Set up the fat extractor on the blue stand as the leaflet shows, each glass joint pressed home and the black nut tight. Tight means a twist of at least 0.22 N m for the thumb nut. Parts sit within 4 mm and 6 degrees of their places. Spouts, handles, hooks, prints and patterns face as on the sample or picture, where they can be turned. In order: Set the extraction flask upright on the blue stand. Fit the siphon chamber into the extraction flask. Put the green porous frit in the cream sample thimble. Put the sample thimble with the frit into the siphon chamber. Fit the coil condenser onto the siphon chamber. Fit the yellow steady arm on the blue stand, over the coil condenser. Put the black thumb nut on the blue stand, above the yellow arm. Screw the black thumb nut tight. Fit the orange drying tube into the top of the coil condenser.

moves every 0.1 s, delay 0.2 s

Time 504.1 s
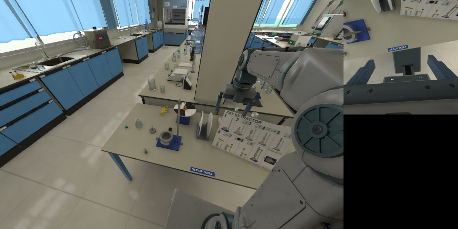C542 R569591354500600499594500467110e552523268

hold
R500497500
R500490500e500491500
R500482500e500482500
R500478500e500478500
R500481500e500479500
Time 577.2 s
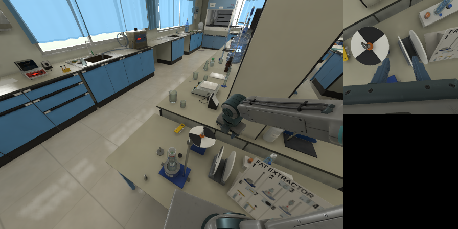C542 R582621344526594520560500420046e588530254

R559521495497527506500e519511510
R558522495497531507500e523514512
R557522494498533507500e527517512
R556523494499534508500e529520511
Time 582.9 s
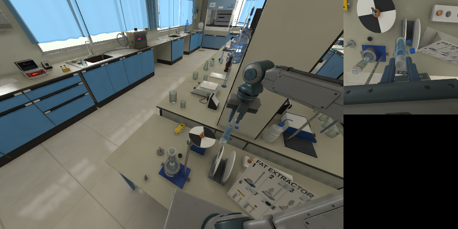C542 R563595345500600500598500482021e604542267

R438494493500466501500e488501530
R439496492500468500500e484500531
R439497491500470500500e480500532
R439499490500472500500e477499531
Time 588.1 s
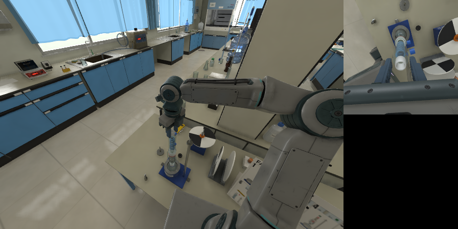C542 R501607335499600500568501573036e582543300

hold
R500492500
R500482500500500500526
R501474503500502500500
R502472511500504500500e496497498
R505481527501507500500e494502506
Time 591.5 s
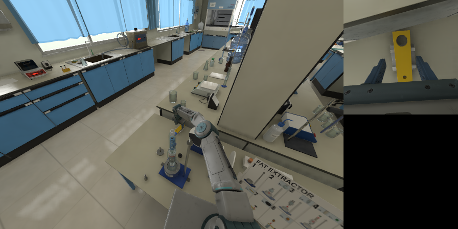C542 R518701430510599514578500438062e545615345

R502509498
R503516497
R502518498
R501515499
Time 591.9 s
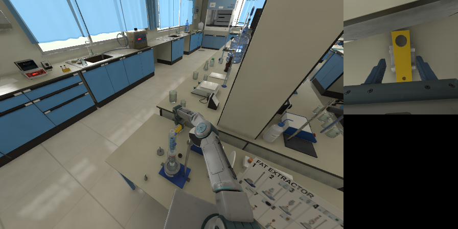C542 R519704429510599514578500438062e545617345

R500509499
hold
hold
R500499500500500500460
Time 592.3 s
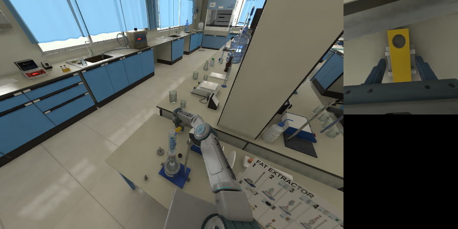C542 R519709429510599514578500438062e545619345

R500500500500500500460
R500500500500500500460
R500500500500500500490
R500500500500500500490
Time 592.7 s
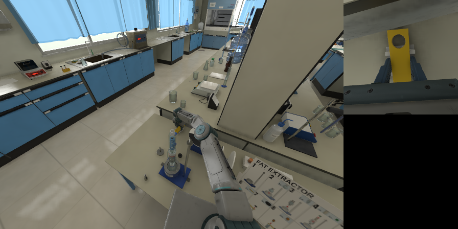C542 R519709429510599514578500438036e545619345

R500500500500500500490
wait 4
R501492500
R500483500
R499474497500498500500
R496469493500494500500e515472499
R494460486500489500500e523461496
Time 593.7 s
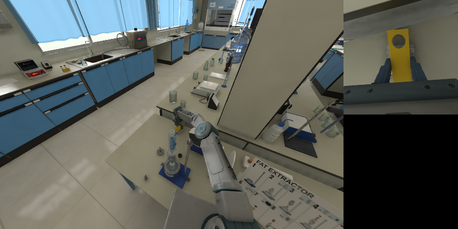C542 R518701428510598514580500439036e547614345

R493452479500485500500
R493447474500482500500
R494447470499480500500
R495448467499478500500e527453481
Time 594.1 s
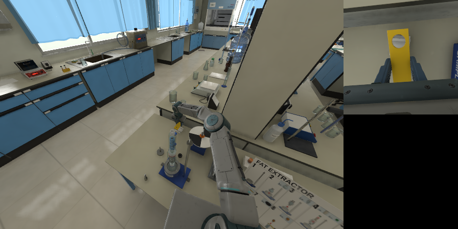C542 R516683421507598517590501456036e557594342

R496449465500477500500e527457479
R497450464500476500500e526460476
R497451462499475499500e525464475
R498452460499474499500
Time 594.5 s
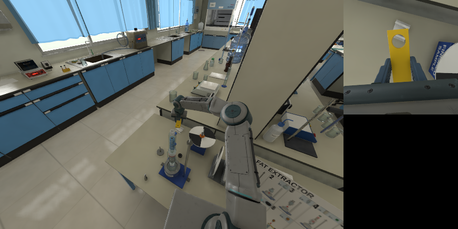C542 R514661407501598519599501488036e568574333

R499454460499474500500
R500455458499474500500
R501455457499474500500e525476469
R501456456499474500500e525480469
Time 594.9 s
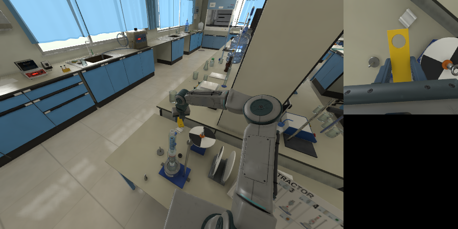C542 R514639387494598518595500531036e578560320

R502457456499474500500e524483469
R502458455499475500500e523485469
R502458454499477500500e522488470
R503459453499479500500e522490470
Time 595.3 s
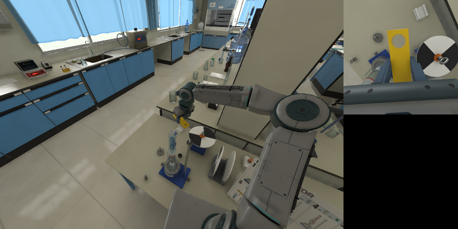C542 R515622370489598515580500560036e589552307

R504461453499480500500e521493471
R505466456499483500500e520496475
R505471461499486501500
R503480471499490501500
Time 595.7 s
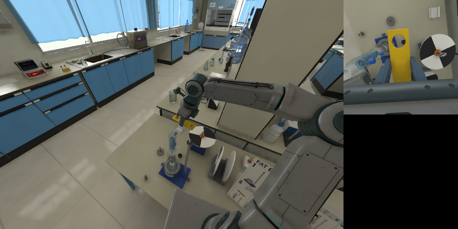C542 R517605349485598511558499582036e597548294

R502488481499494500500
R501494491
hold
hold
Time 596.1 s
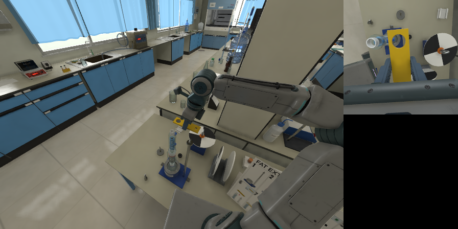C542 R518600342485598509551500586036e601548289

hold
R496501494
R492502487500499500500
R487502480
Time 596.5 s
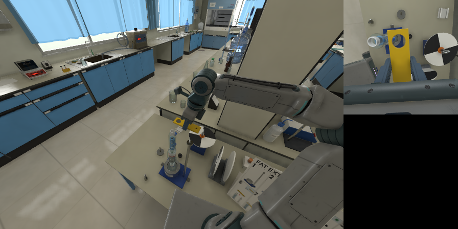C542 R517601340484598509551500586036e601548289

R485502476500499501500
R487503479
R491502485500499500500
R495501492
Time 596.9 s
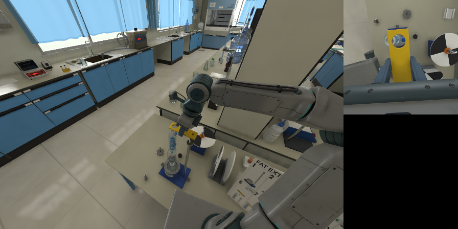C542 R512602331484598509550500587036e600546287

hold
hold
hold
R500500502
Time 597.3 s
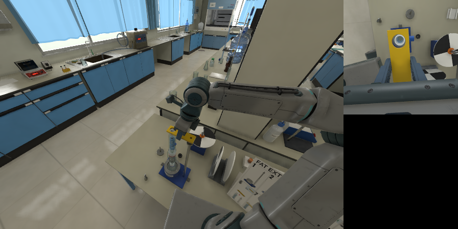C542 R511602330484598509549500587036e599545287

R500501502
R500505502
R500508501e501504504
R499512500
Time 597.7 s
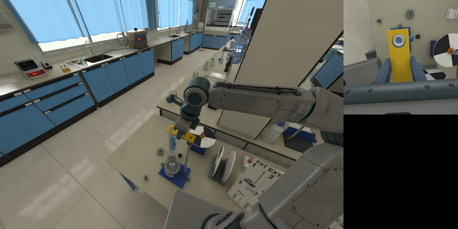C542 R511603330484598509550500587036e599545287

R500515500
R500512500
R500508500
R500505500
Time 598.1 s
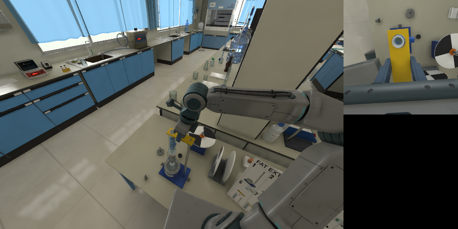C542 R510608331484598509550500587036e599546288

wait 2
R500500500
R500498500
hold
R501499500500500500516
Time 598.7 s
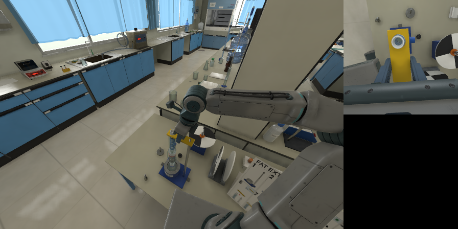C542 R510608330484598509550500587036e599546288

hold
hold
R500500500
hold
hold
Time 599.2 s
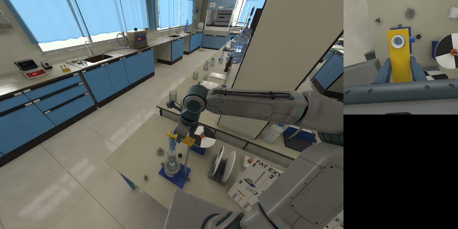C542 R511609330484598509550500587052e599546288

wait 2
R500491500
R501483501500500500503
R505477507500499500500
R510478516500498499500
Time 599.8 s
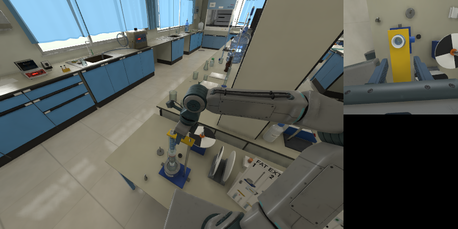C542 R510606330484598509549500587053e599546288

R517487530499497499500
R523500541499496498500e504514519
R524519545499494498500
R520536541499493498500
